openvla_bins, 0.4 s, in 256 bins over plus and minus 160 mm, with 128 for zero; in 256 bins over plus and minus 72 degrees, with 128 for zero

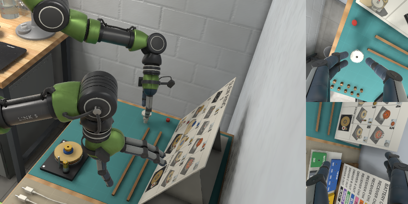R -45 160 787, 53 63 57, 84 -45 -29, 126, tips 0 -75 146, 12 74 147, -12 74 147. L -21 23 1223, -11 77 63, 3 63 -77, 41, tips 0 29 146, 12 -28 147, -12 -29 147. Camera 854, 11 -77 -62

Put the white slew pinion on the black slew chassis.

128 128 128 128 128 128 255 128 128 128 128 128 128 128 128 128 127 135 134 128 128 128 83 128 128 128 128 128 128 128 128 128
